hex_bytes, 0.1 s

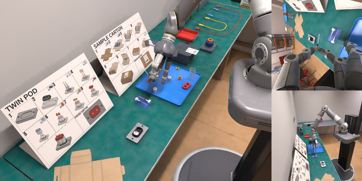R 79 717 860, -37 69 -62, 26 72 65, 11, tips 0 -19 176, 30 95 176, 0 16 178, -30 105 171. Camera 880, -1 68 73, 100 1 0

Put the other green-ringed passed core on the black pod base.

7F277188A8148516A2FF38008008008008008008008008008007D8812
